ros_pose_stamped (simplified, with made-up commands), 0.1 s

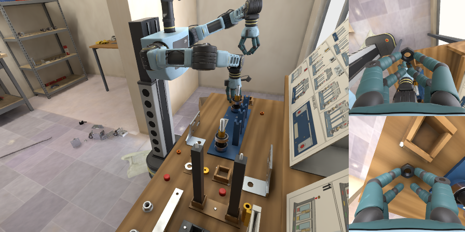R 416 7 15, 0 0 -100, 53 -85 0, 23, tips 18 -18 131, 19 21 131, -19 15 130, -19 -15 130. L 448 158 240, 0 1 -100, 98 -21 0, 22, tips 18 20 131, 19 -18 131, -19 -8 127, -19 8 127. Base. Camera 582 -951 543, -42 72 -55, 89 45 -10
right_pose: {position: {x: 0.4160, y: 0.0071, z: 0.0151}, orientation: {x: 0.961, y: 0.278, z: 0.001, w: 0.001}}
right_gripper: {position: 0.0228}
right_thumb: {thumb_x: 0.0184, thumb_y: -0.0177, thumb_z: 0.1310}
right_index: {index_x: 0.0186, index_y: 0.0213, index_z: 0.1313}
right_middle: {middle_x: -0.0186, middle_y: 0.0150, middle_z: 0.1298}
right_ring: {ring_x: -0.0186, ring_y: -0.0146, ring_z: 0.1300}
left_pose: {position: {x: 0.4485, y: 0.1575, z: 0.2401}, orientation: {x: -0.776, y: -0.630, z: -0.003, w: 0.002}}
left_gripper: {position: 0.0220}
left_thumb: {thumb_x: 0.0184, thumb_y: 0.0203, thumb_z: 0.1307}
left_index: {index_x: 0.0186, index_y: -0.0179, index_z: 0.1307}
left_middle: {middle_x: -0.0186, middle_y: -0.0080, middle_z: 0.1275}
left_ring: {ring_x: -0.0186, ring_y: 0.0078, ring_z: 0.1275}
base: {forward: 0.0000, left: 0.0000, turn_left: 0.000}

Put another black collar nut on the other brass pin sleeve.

right_pose: {position: {x: 0.4162, y: 0.0071, z: 0.0177}, orientation: {x: 0.961, y: 0.278, z: 0.001, w: 0.001}}
right_gripper: {position: 0.0067}
right_thumb: {thumb_x: 0.0184, thumb_y: -0.0066, thumb_z: 0.1264}
right_index: {index_x: 0.0186, index_y: 0.0049, index_z: 0.1253}
right_middle: {middle_x: -0.0186, middle_y: 0.0034, middle_z: 0.1248}
right_ring: {ring_x: -0.0186, ring_y: -0.0027, ring_z: 0.1248}
left_pose: {position: {x: 0.4485, y: 0.1575, z: 0.2402}, orientation: {x: -0.776, y: -0.630, z: -0.003, w: 0.002}}
left_gripper: {position: 0.0070}
left_thumb: {thumb_x: 0.0184, thumb_y: 0.0118, thumb_z: 0.1282}
left_index: {index_x: 0.0156, index_y: -0.0034, index_z: 0.1252}
left_middle: {middle_x: -0.0186, middle_y: -0.0058, middle_z: 0.1269}
left_ring: {ring_x: -0.0186, ring_y: 0.0056, ring_z: 0.1269}
base: {forward: 0.0000, left: -0.0001, turn_left: 0.000}
